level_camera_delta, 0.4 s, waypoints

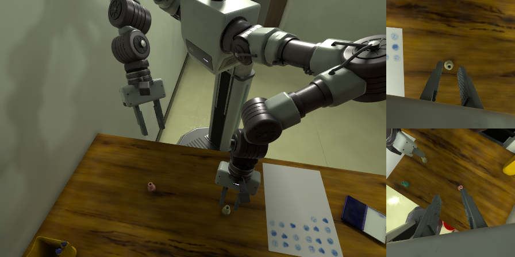R -104 445 367, 21 83 -51, -82 -14 -56, 42. L 116 608 217, -11 94 -32, -94 0 33, 32. Camera 671, 1 76 65, 100 -2 0

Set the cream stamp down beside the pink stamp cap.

R500500500 L499543497
